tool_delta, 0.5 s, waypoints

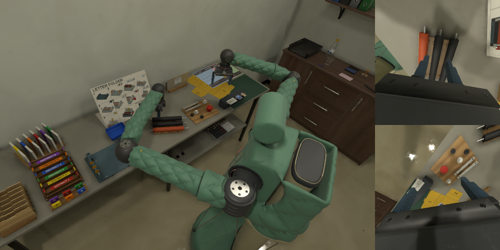R 320 944 1323, 0 100 0, -100 0 -7, 110. L -100 1122 1155, 0 100 0, -11 0 99, 41. Base. Camera 2052, 7 72 69, 100 -9 0

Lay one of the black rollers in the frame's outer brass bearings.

R500500500500500500500 L473556557500500494500 B500500500
